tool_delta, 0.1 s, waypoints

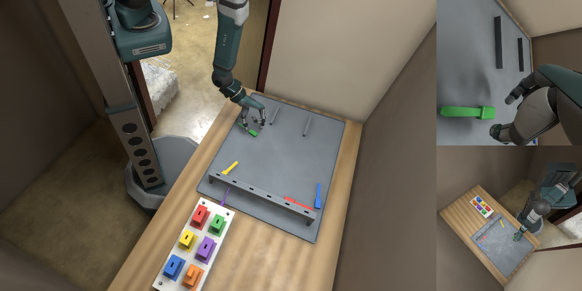R 143 782 650, 9 85 -52, 99 0 16, 24, tips 15 20 124, 16 74 125, 7 44 74. Base. Camera 828, 0 81 58, 100 0 0

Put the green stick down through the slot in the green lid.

R514500519500500500499t500502500i500498500m500500500 B500500500
